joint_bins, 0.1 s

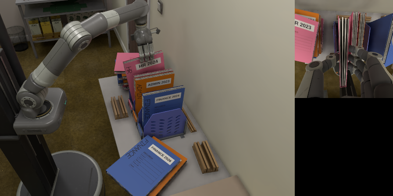R joints 1 38 55 72 -68 100 97, 617 304 401, 12 -6 -99, 22 -97 8, 20, tips 0 -24 176, 30 18 177, 0 19 178, -30 20 178. Torso joints 732. Base. Camera 578 -915 1181, 3 74 -67, 100 -4 1

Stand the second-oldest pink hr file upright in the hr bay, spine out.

129 130 128 131 128 123 132 8 128 128 128 128 128 128 128 128 128 128 128 128 128 128 128 128
